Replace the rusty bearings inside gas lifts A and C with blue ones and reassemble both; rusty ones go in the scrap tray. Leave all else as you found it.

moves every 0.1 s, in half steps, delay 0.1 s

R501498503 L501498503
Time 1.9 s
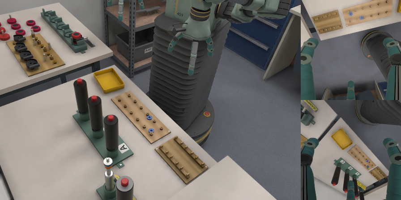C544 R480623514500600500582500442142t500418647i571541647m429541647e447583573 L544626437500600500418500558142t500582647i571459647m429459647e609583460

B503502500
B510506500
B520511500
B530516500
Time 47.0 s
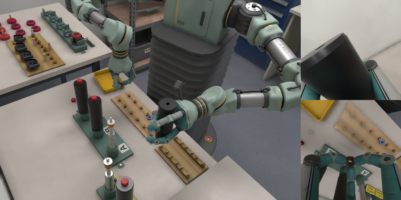C544 R480679456500600500571500429017t500482632i514508632m486508632e434611505 L509637363414500449449500586030t500486623i519486647m472486647e629620397

R450546609500488500500
R447546610500488500500
R448548608502488501500
R449550606502488501500i494497497m506495496e483514613
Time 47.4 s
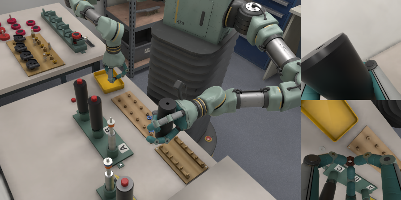C544 R471688477500600499576499435017t500482632i514508632m486508632e426616527 L509637363414500449449500586030t500485623i519486647m472486647e629620397

R450554603502486501500e490512612
R458556586500488500500e496510595
R472554560500490500500e501520564
R485542533e503516528
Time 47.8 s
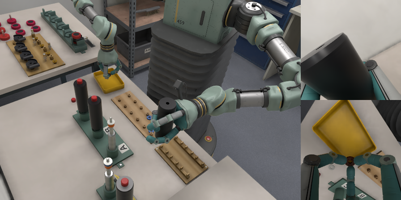C544 R462699494500600500581500442017t500482632i513508632m486508632e424619548 L509636363414500449449500586029t500487624i519486647m472486647e628620397

R494522513e500508509
Re500504500
hold
hold
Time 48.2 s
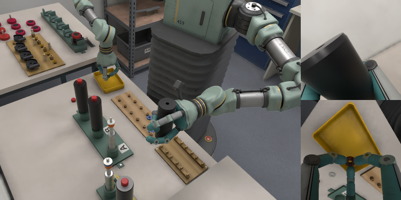C544 R461703497500600500582500443017t500482632i513508632m486508632e425621553 L509637363414500449449500586030t500486623i519486647m472486647e628620397

hold
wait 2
R502496496
hold
hold
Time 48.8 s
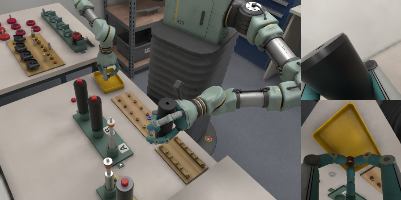C544 R461703497500600500582500443017t500482632i513508632m486508632e425621553 L509637363414500449449500586031t500485623i519486647m472486647e628620397

hold
hold
hold
R502514501
R503530503
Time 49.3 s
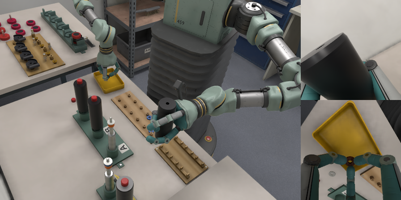C544 R461703496500600500582500443017t500482632i513508632m486508632e425621552 L509637363414500449449500586029t500487624i519486647m472486647e628620397

R503544503
R503546503
R501544503
R501536503
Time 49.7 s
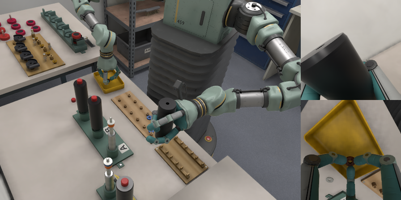C544 R461710496500600500582500443017t500482632i513508632m486508632e425625551 L509637363414500449449500586030t500486623i519486647m472486647e628620397

R501522503
hold
hold
hold
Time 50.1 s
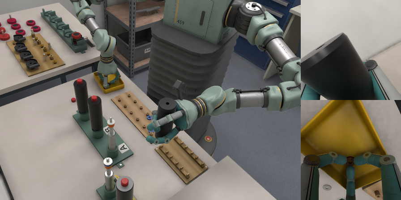C544 R461715497500600500582500443017t500482632i514508632m486508632e426628551 L509637363414500449449500586030t500485623i519486647m472486647e628620397

hold
Rt500504498i496497498m504496497
Rt500501499i499499499m501499499
Rt500499500i501500500m499500500
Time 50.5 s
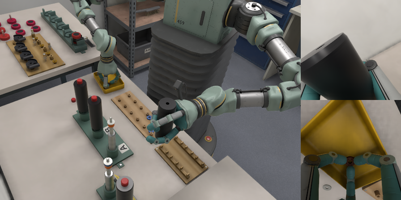C544 R461715497500600500582500443018t500481632i514508632m486508632e426628551 L509637363414500449449500586029t500487624i519486647m472486647e628620397

Rt500498500i502501500m498501500
Rt500496500i503502500m497502500
Rt500495500i506504500m494504500
Rt500497500
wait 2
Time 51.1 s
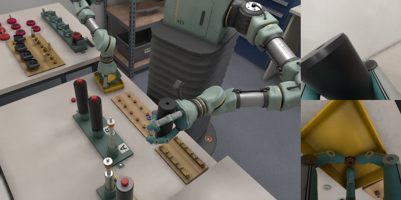C544 R461715497500600500582500443028t500477632i518511632m481511632e426628551 L509637363414500449449500586030t500486623i519486647m472486647e628620397

hold
R500494500
R500476500
R502454501500498500500e494470499
R502430501500492500500
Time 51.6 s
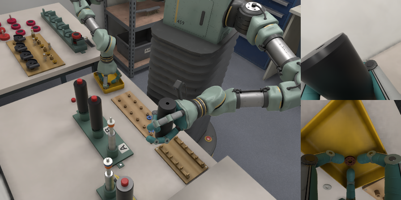C544 R461714496500600500582500443031t500477632i520512632m480511632e426628551 L509637363414500449449500586031t500485623i519486647m472486647e628620397

R506418496500484500500
R524426472500474500500
R548446443500466500500
R567470418500462500500
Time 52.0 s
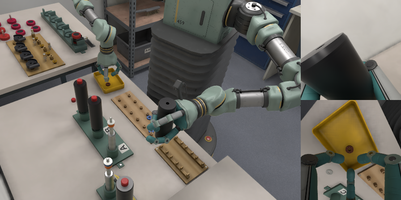C544 R463701495500600500587500451031t500477632i520512632m480511632e425620550 L509636363414500449449500586029t500487624i519486647m472486647e628620397

R573486408500464500500e520500362
R574494407500464500500e529498361
R576496407500466500500
R575496409500466500500
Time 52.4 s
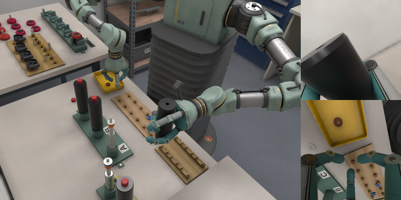C544 R475697478500600500596500473031t500477632i520512632m480511632e427619525 L509637363414500449449500586030t500486623i519486647m472486647e628620397

R576496407498466499500
R575498409498464499500
R574498407498464499500
R574498407498466499500
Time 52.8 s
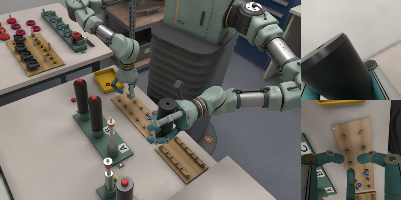C544 R489697460500600501600500496031t500477632i520512632m480511632e436620502 L509637363414500449449500586031t500485622i519486647m472486647e629620397

R574496407498466499500
R575498409498466499500
R573500410498464499500
R569508413497462501500
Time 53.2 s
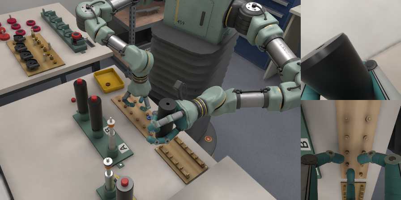C544 R503697441500600501598500519031t500477632i520512632m480511632e450620484 L509637363414500449449500586029t500487624i519486647m472486647e629620397

R564518419497462501500
R546528444500470500500
R528534469500478500500
R510522489498488499500
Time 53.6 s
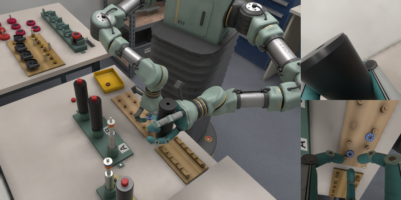C544 R514701425500600501591500541031t500477632i520512632m480512632e465621472 L510637363414500449449500586030t500486623i519486647m472486647e628620397

R503510499
hold
hold
hold
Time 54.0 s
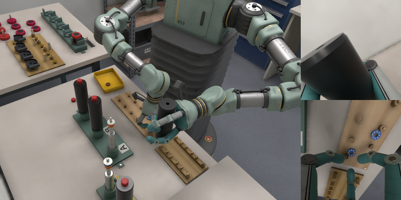C544 R515704424500600500589500546031t500477632i520512632m480512632e467623471 L509637363414500449449500586030t500485623i519486647m472486647e628620397

hold
hold
R500496504
R499496506
hold
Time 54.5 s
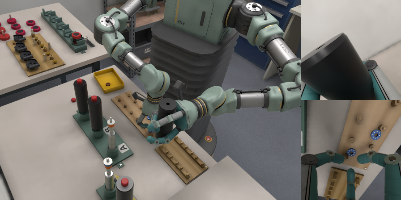C544 R516704424500600500589500546031t500477632i520512632m480511632e467623471 L509637363414500449449500586029t500487624i519486647m472486647e628620397

hold
hold
R500506504500494500500t500498500i502501500m499501500
R500516504500488500500
R502526505500484500500
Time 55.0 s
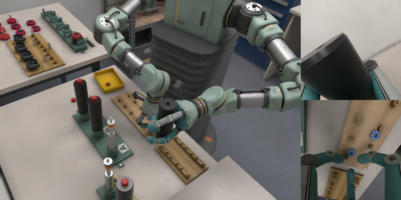C544 R515704424500600500588500547031t500476632i520512632m479512632e467624471 L509637363414500449449500586030t500486623i519486647m472486647e628620397

R502530505500484500500
R502532505
R501532503
R499530502
